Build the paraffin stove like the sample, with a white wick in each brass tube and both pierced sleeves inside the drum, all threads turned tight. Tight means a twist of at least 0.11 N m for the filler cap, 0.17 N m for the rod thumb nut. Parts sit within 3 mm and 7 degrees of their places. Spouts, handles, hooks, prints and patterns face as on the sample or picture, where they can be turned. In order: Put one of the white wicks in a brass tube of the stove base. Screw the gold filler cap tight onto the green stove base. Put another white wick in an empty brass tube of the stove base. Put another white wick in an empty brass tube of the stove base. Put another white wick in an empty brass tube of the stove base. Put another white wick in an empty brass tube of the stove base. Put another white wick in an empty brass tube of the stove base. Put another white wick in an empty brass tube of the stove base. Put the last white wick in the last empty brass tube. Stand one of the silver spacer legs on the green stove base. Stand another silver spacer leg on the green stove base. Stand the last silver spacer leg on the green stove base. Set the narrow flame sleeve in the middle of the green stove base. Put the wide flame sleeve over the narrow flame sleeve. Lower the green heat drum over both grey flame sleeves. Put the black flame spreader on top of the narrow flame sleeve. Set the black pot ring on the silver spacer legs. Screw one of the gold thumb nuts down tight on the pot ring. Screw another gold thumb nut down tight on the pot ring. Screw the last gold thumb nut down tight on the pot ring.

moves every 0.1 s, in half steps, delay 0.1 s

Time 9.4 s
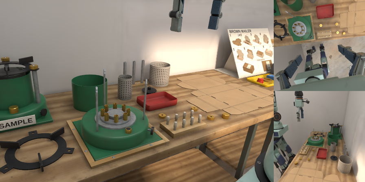C523 R541517393500600500579499562138e565429310

hold
B505497495
B516491482
B529483468
B538478459
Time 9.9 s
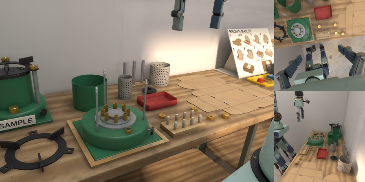C523 R543517398500600501581499559138e565429314

B538478460
B530482468
B515491483
hold
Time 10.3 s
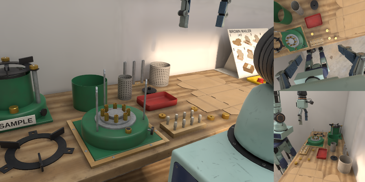C523 R553517419500600500587500550138e565429332

hold
hold
hold
hold
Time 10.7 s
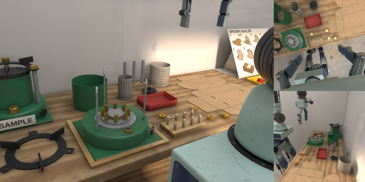C523 R553517418500600500587499550138e565429332

hold
R491500495
R482506491500500500460
R476532486500500500460
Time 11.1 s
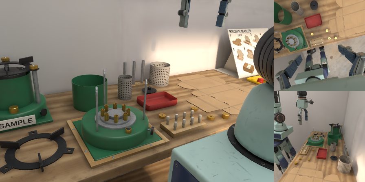C523 R551517417500600500587499550138e566429332

R469560481500500500460
R465578480500500500460
R465586480500500500460
R465588480500500500460
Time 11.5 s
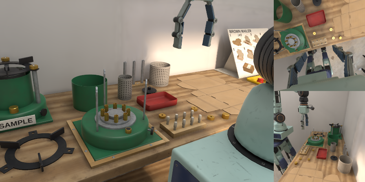C523 R545531413501600500587500550100e562429333

R463588481501500502460
R466588481501500502460e422514515
R470588483500500500460e420520522
R480592488502500499460e426526533
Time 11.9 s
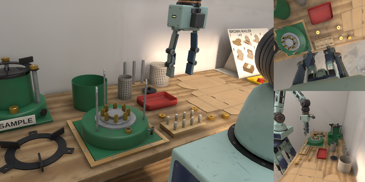C523 R537551409500600499587500550057e545431336

R491594495503500500472e434528542
R495592497e443532550
R496588498
R499566498
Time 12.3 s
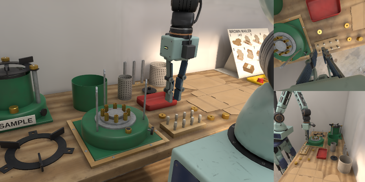C523 R534572407501600500587500550022e529437345

R500542497
R499518498500500500500
hold
hold
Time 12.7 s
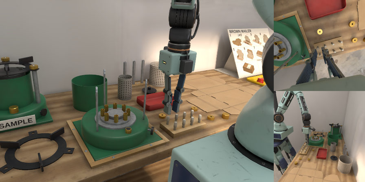C523 R534580407500600500587500550022e524442352

hold
R493512498
R487524497
R492528499
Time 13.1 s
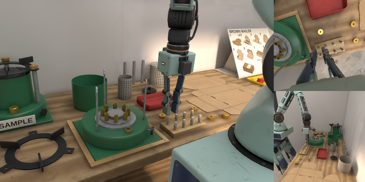C523 R533582407500600500587500550022e524442353

R498526501
R503524500
R501518502500500500478
R500510500
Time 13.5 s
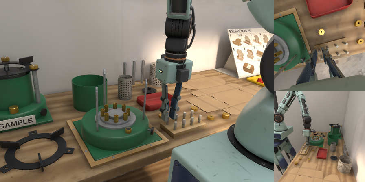C523 R532588407500600500587500550022e522445357

R500504500
hold
hold
R499482498
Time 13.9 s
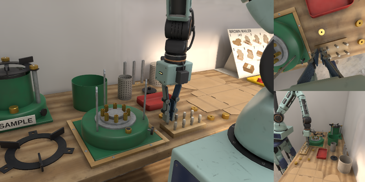C523 R532588407500600500587500550010e521446358

R497462500
R487438503e510476450
R470424507500500500500e510474440
R438434507e495486447
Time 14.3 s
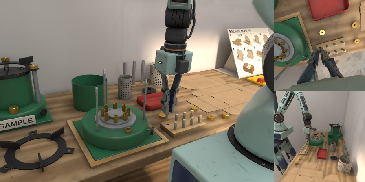C523 R530578408500600500587500550010e523442352

R411450512
R397458507502500499500
R395462496502500499500
R398472483
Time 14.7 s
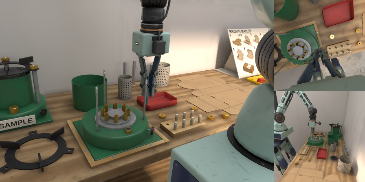C523 R511567409502600501587498550010e521441342

R396486475e466514468
R398502465500500500500
R407512457
R430514462
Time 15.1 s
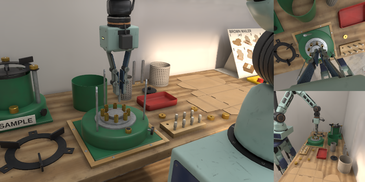C523 R489565402503600501587497550010e513444334

R456512472501500502500
R480506485
hold
hold
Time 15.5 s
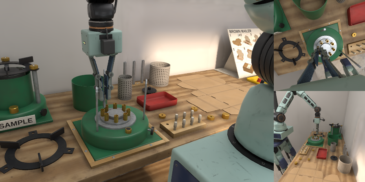C523 R480567397503600501587497549010e509446330

hold
R496504498498500501500
R492508496497500503500
R495514497
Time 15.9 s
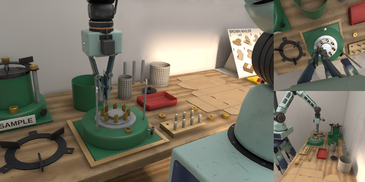C523 R480567397502600500587498550010e509446331

R499518498
R500522500
R501524502
R501522502
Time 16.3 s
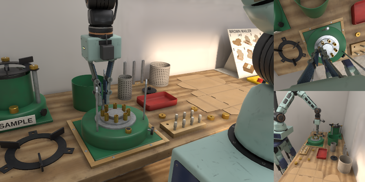C523 R480571396501600500587499550009e508447332

R501518502
R500512500
R500508500
hold
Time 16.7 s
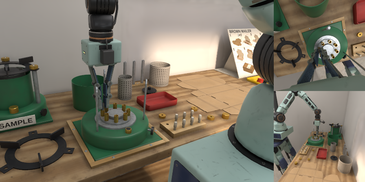C523 R480574396501600500587499550009e507449333

hold
R498500501
hold
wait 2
R500500500500500500510
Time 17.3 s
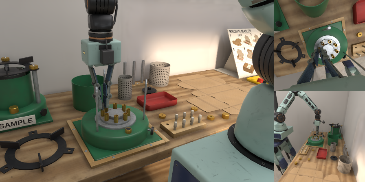C523 R479574396501600499587499550009e506449333

R500500500500500500508
hold
hold
R500494500
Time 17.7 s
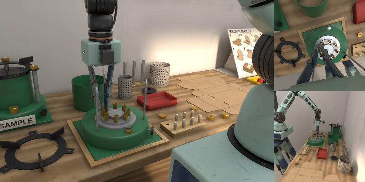C523 R479574396501600499587499550018e506449333

R500480500
R503460500
R506438501
R518438509500498500527
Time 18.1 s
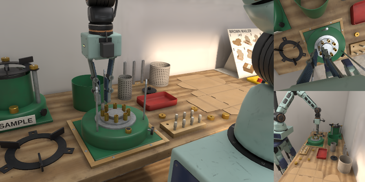C523 R480567396501600500587499550018e509447332

R545468523500496500500
R569500536499494498500
R587518545497494500500e515494534
R594524544500494500500e512498537
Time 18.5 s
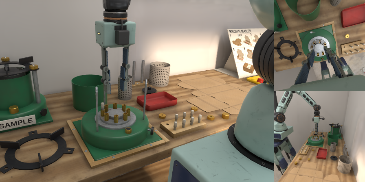C523 R491562402501600499585499553044e516442334

R597526542500494500500e515498540
R597524542500494500500e517500543
R598524540502494499500e517502546
R600524536502492499500e518502547
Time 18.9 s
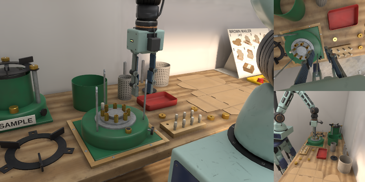C523 R512567412500600499583500556045e520442343

R600524536502492499500
R601524534502494499500
R601524531502494499500
R602524529500494497500
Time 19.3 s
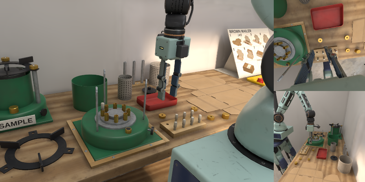C523 R534573419500600500579500561045e525442354

R601524528499494498500e525516555
R601524525500494500500e530516555
R604524523502492499500e537516555
R605524520502492499500e542518554
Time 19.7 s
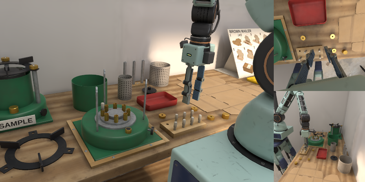C523 R557578425500600499576501565045e531445366

R603524518500494500500e545520554
R602524517500494500500
R604524515502494499500
R593522512502494499500
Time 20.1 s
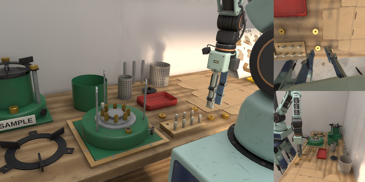C523 R579584429500600499573501569045e542450379

R569516508
R542508504502498499500
R517504502
hold
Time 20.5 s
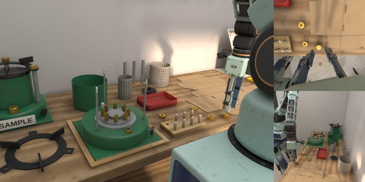C523 R593587431500600500571500570045e551453385

hold
hold
R493512504
R487526506
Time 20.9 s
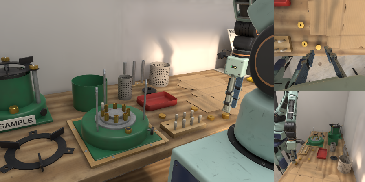C523 R593587431500600500571500570045e551453385

R490528503
R497522500
R502516499
R502514499500500500467
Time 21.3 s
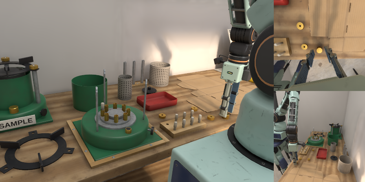C523 R591592432500600500571500570045e551456388

R500510500
hold
hold
hold
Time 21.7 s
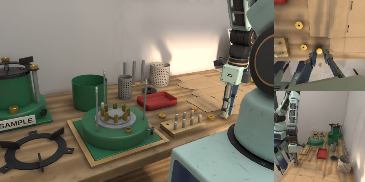C523 R591594432500600500571500570025e552457389

R496486498500494500500e488494492
R488470492500484500500e485480479
R462460477500462500500e488462458
R438458463497436500500
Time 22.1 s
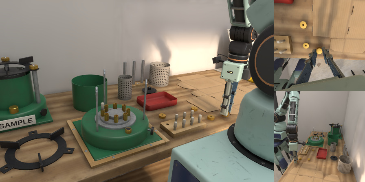C523 R589590430500600501564500577025e550455387

R423460457497422500500
R419464455498416501500
R420470454498416501500
R420472454498416501500
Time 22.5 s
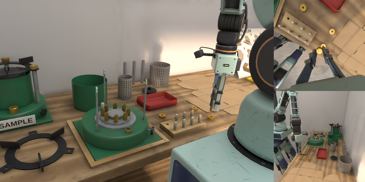C523 R572581421500600501510499599025e548444373

R420480454498416501500
R420490454498416501500
R422496453497416500500e492484462
R422496453497416500500e491488464
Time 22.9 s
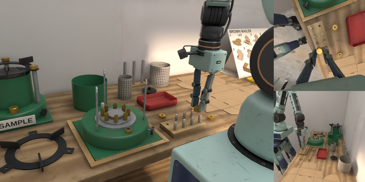C523 R555578411500600501448500586025e549437360

R419496453498416501500e496488467
R420496454498416501500e499490470
R422496456498416501500e497492474
R420496454498416501500
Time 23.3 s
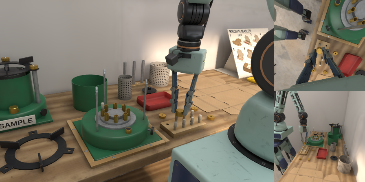C523 R538577401501600500407501537025e547434353

R420496454498416501500
R420498454498416501500
R420498454498416501500
R420498454498416501500
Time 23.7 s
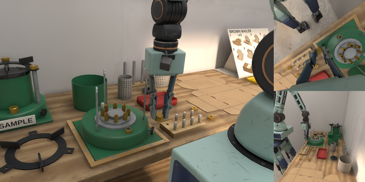C523 R520576391501600501404501474025e545433348

R425498456497420503500
R431500458497426503500
R446500469498442501500
R462502479498460501500
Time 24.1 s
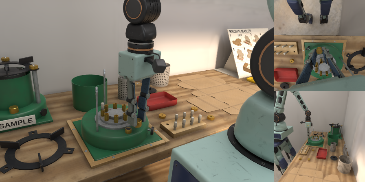C523 R504576381501600501435501424025e545434350

R480502488498480501500
R495500497498494501500
hold
hold
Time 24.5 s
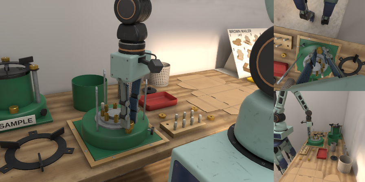C523 R500576379500600500446500416025e546435354

R498506504
R499512508e499508521
R499514506e501508523
R500512503e500506518
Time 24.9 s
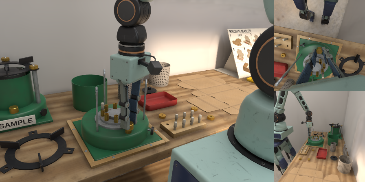C523 R500577380500600500446500416025e545436356

hold
R500502500
hold
hold
R500504500
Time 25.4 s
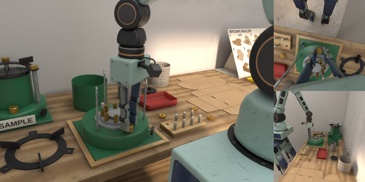C523 R500578380500600500445500416025e545437358

R500508500500504500500e502504512
R500506500500522500500e500504510
R500506500500546500500
R500506500500576500500
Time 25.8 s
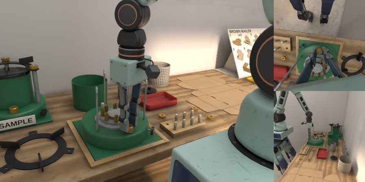C523 R500579380500600500436500423025e546437360

R500506500502600499500
R500506500502610499500
R501504502502610499500
R501504502502610499500
